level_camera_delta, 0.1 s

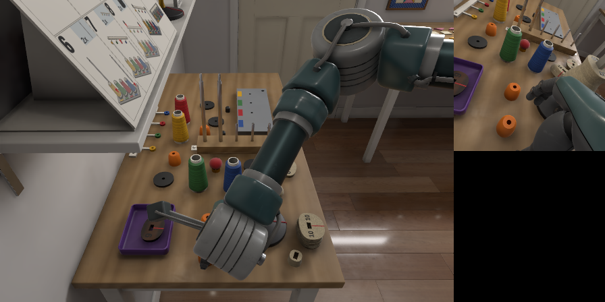R -31 492 324, -24 97 8, 26 -2 97, 80, tips 15 -1 125, 24 94 126, 6 94 125, -10 40 66, -22 39 59. Base. Camera 591, 0 63 77, 100 1 0

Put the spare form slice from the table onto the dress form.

R550489481500513498501t500500500i500499500m500500500r500500500l500500500 B500500500
